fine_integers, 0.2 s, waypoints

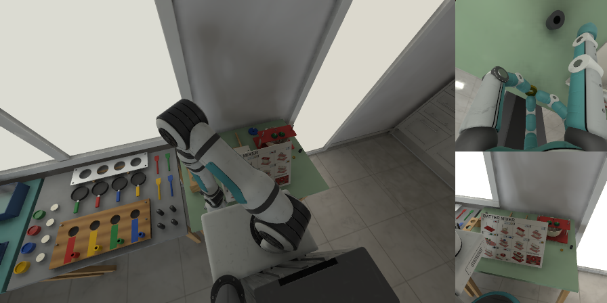R 262 156 840, 0 0 -100, -36 -93 0, 16, tips 0 -15 131, 103 -34 137, 9 13 132, -10 13 132, -103 -34 137. Base. Camera 10 170 1794, 54 -16 -83, -28 -96 0
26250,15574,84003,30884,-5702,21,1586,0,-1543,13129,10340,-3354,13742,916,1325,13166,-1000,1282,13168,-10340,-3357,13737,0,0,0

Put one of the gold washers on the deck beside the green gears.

28420,15026,88835,30925,-5432,3,97,0,-604,12468,10218,-3318,13817,378,469,12511,-345,480,12511,-10106,-3261,13916,11,-20,1
